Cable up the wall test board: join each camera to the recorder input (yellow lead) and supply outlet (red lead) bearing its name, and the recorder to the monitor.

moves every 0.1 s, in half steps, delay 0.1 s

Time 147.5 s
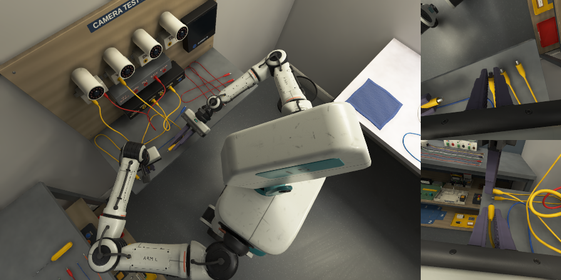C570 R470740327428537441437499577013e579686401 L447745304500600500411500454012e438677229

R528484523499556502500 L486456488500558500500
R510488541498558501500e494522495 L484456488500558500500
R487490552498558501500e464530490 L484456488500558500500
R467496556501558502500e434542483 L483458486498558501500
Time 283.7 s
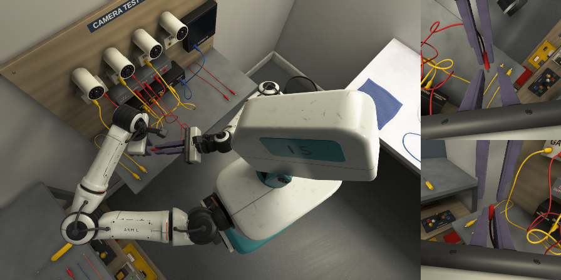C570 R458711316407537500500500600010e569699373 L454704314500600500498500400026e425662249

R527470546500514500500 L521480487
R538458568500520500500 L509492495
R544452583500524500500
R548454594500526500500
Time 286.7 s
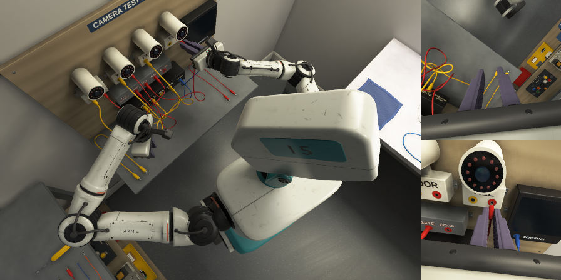C570 R481688424435535567572501569010e598683386 L458700311500600500498500400026e426658249

R490498509
R490500509
hold
hold
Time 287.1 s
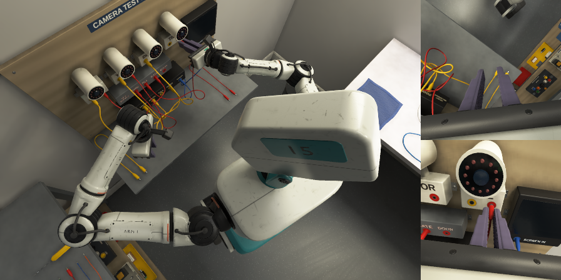C570 R480688426435535567572501569010e596683386 L458700311500600500498500400026e426658249

hold
R492500509
R488500514
R484500517
R483502520
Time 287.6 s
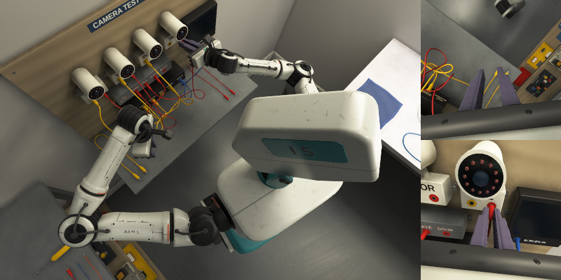C570 R479688426435535567572501569010e596683386 L458700311500600500498500400026e426658249

R482502522502500501500
R483502520
R482502522
R485502519
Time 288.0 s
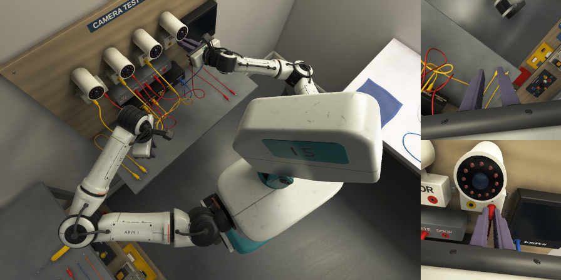C570 R478687427435535567572500569011e594683386 L458700311499600500498500400026e426658249

R491502511
R495502506
R500502500
R505502494
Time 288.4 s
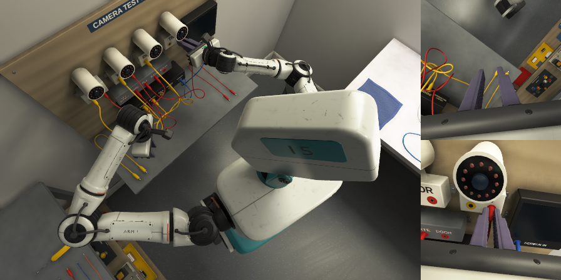C570 R478687428435535567572500569010e595683386 L458700311500600500498500400026e426658249

R505502494
hold
R505502494
hold
R505502494499500498514
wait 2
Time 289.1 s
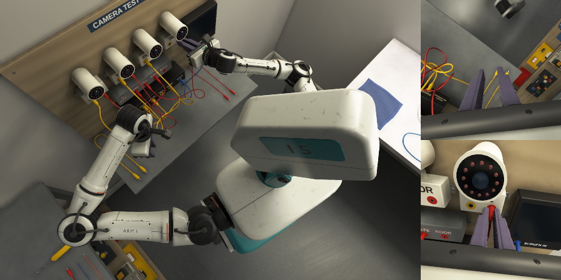C570 R478687428435534568572500569010e595683386 L457700312500600500498500400026e426658249

hold
hold
hold
R503500497
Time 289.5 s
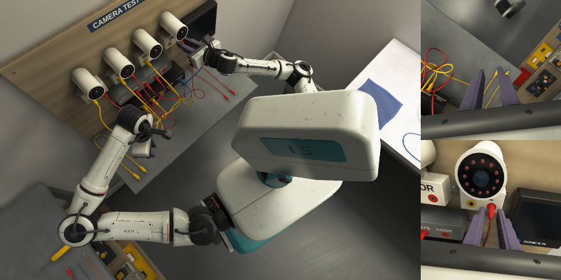C570 R479688427435534568572500569024e595683386 L458700311500600500498500400026e426658249

R516498485
R530494470
R545490455500496500500
R556486445500492500500
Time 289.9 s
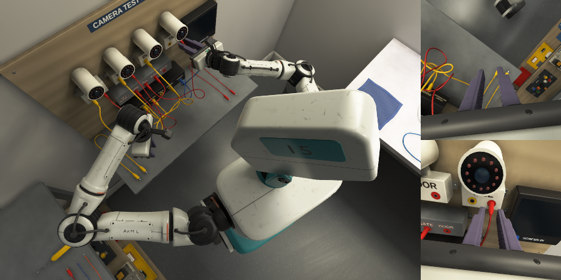C570 R482687423435534568572500569024e598683386 L458700312500600500498500400026e426658249

R567480433498486501500
R575474425498480501500
R578468421500472500500
R576462422500466500500
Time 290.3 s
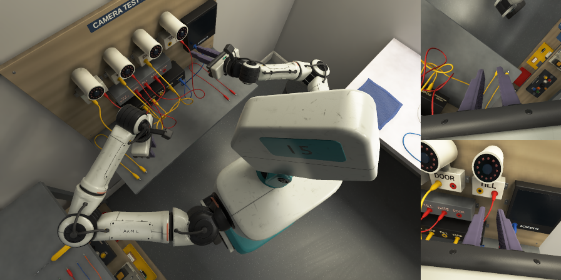C570 R496683409428534561565501576024e614682386 L458700312500600500498500400026e426658249

R572462428499464498500
R565464434499466498500
R549470447500472500500
R533480465500480500500
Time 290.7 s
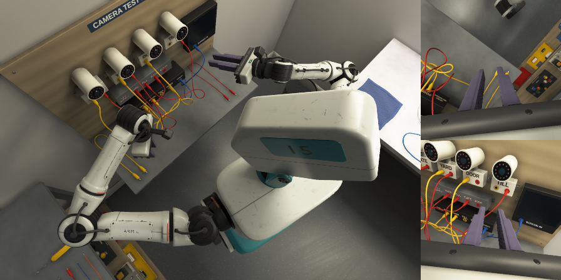C570 R512675394416535541544500590024e638676380 L458700311500600500498500400026e426658248

R516488483
hold
hold
R500500500
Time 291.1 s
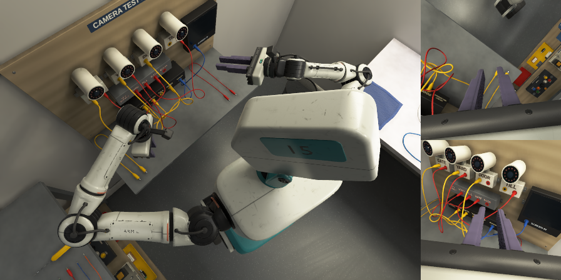C570 R516672389412535534536500593024e645674377 L458700311500600500498500400026e426658249

hold
R501502502498500501500
R499504504492502502500
R500508506486506502500
R499514509482508501500
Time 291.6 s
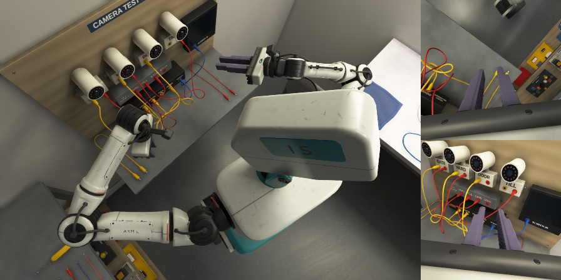C570 R516673389413535534537504593024e646674377 L458700311500600500498500400026e426658249

R497520511475512501500
R498524515467516502500
R498528515461518502500
R499534517456522501500e488496508
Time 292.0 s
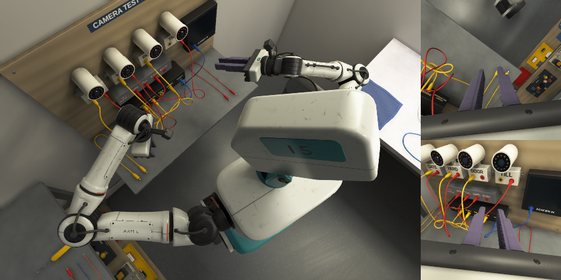C570 R516677392415540534544520587024e644675378 L458700311500600500498500400026e426658249

R500540519453526502500e483494507
R500542519448530501500e482500510
R501546518444534502500e478498509
R503550518440540502500e482498510
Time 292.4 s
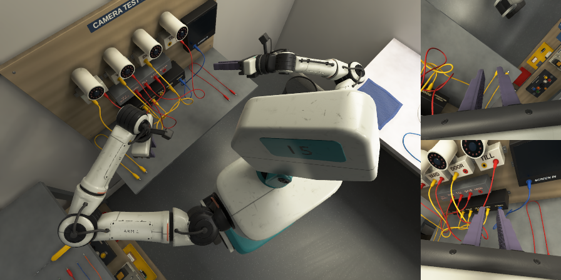C570 R516685395421551533558549565024e640675380 L458700311500600500498500400026e426658249

R505552517439544500500e478498511
R505554515439546500500e472496511
R506556513439550500500e474496510
R511558509439556498500e474496510
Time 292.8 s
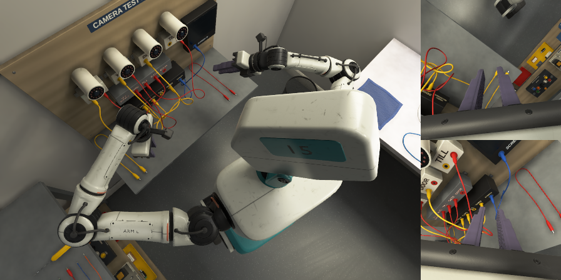C570 R517698399432567530571570508024e635675382 L458700312500600500498500400026e426658249

R513556509438560496500e472500511
R515554508442562495500e469496509
R516554504446564494500e473496508 Le501500502
R519552500448566493500e475494508
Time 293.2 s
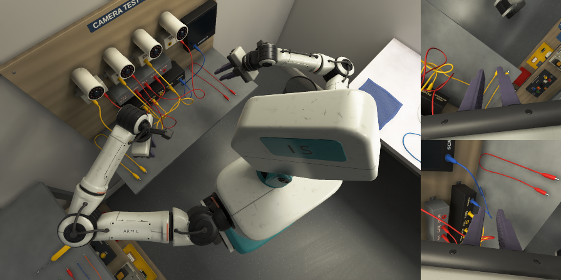C570 R520710401446581524562557447024e630674384 L458700312500600500498500400026e426658249

R521550500451568492500e475494508
R521544500457568490500e469492507
R523542499460568487500e471498507
R522536497465568488500e475496506
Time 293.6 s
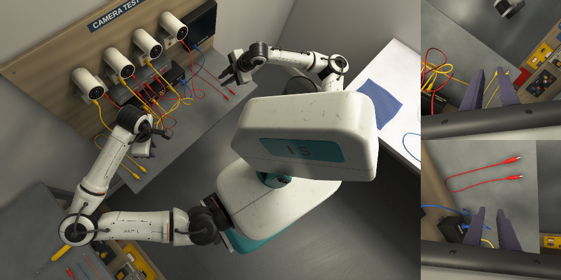C570 R524720401461590518532532411024e624673386 L458700311500600500498500400026e426659249

R524536495469566487500e476494505
R524530495473562485500e478494505
R522524495477560486500e474496504
R522522495481556485500e478494505
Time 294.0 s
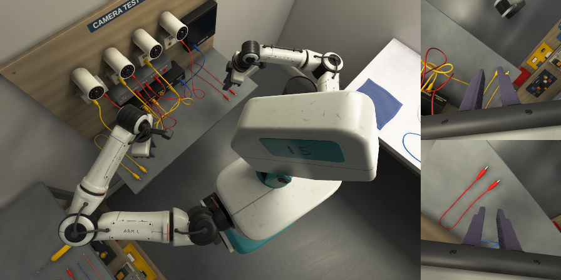C570 R529728400479597509481505402024e618672387 L458700311500600500498500400026e426658249

R521520494483552486500
R519516494488548487500
R515512495490542488500
R515510495492536488500e486494502
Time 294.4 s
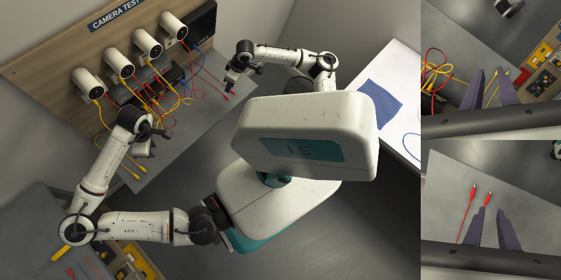C570 R534732399492600504446499416024e614672387 L458700311500600500498500400026e426658249

R514508498493530490500e489492504
R510506499496524493500e492496502
R506504498498518494500e493500498
R504502499499512496500
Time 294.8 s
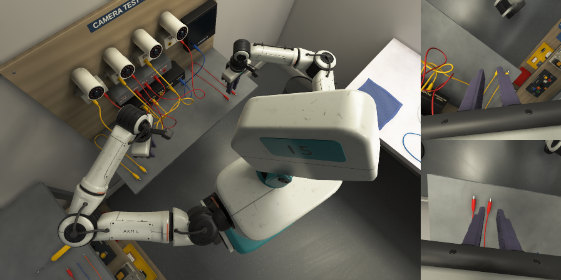C570 R536733398499600500429499430024e612671387 L458700312500600500498500400026e426658249

R502500499499506498500
hold
hold
R500518500 L513506509502498487503
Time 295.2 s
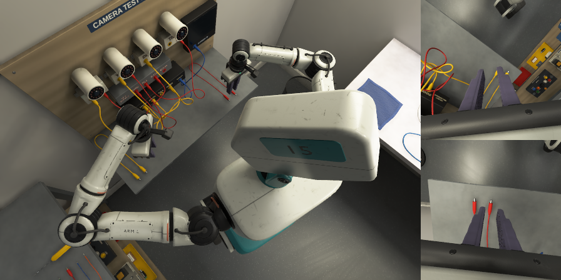C570 R537734398500600500426500433024e611671388 L458700311500600500498500400026e426658249

R500538500 L527514519506496473500
R500554500 L539522530510494459500
R500562500 L549526537514492450500
R500556500 L554528540515490445500
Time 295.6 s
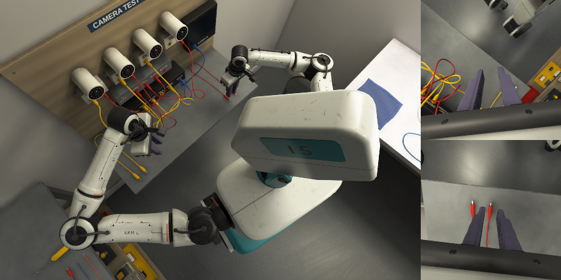C570 R537742398500600500426500433024e611674387 L464703316523597505502505400029e425662246

R500542500e502510499 L555526542516488443500
R500522500e502504499 L553522542516486445500
L548518542517484447500
L551516543517482447500
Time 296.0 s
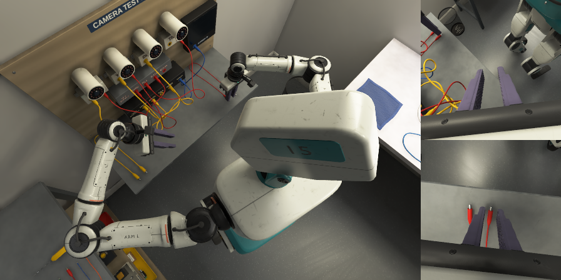C570 R537750398500600500426500433024e611678387 L476709325559578519515513402029e425670240

L551516545515480447500
L550516547514476450500
L549516550514474450500
L551514551511472453500
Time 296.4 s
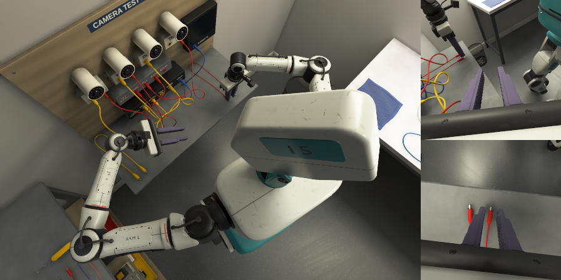C570 R537750398500600500426500433024e611678387 L487712335579548538536513408029e426677235

L552516555507470456500
L553518557505470461500e505542515
L554520559501470468500e505544522
L557524564497470478500e505544538
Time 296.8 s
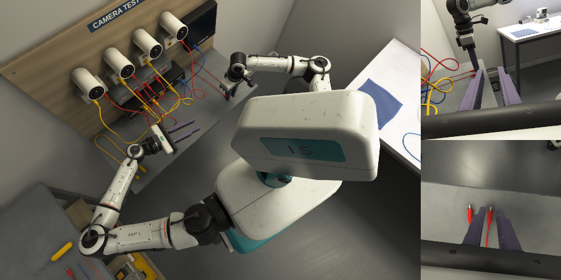C570 R537750398500600500426500433024e611678387 L498716348580520557558502419029e427686237

L562528567493470485500
L564530566491474497500
L564530564490480507500
L564528564490482516500
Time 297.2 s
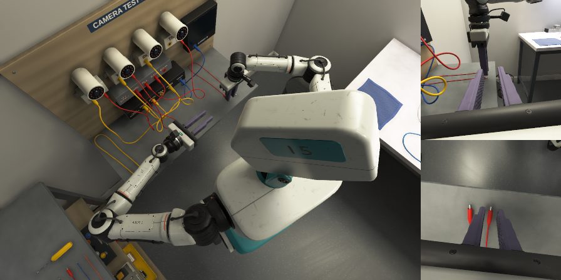C570 R537750398500600500426500433024e611678387 L509722360569517570572492431029e428694248

L559530561488484522500
L544528547490488522500e516428619
L526522532493492517500
L513512515
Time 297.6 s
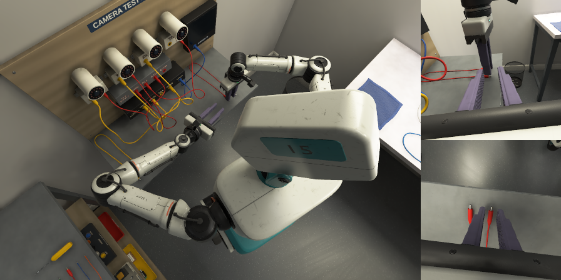C570 R537750398500600500426500433024e611678387 L523729373557532576580499440029e430682274

L504502505499498502500
hold
hold
R502514499
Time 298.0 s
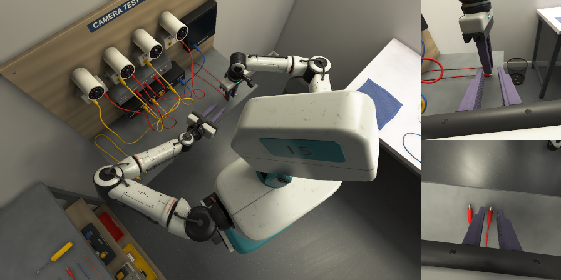C570 R537750398500600500426500433024e611678387 L523730374555534576581500442029e431679279

R502526499
R502528499
R501524498500498500500
R499520498
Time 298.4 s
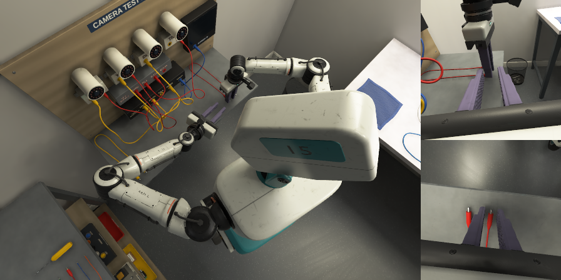C570 R537755398500600500426500433024e611680387 L523730374555534576581500442029e431679279

R500516500
R500510500
R500504500500500500476
hold
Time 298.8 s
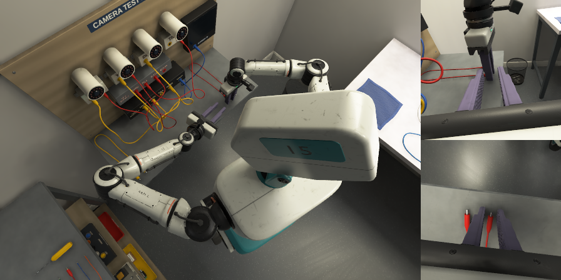C570 R537757398500600500427500432024e611681387 L523730374555534576581500442029e431679279

hold
hold
hold
hold
R500496500
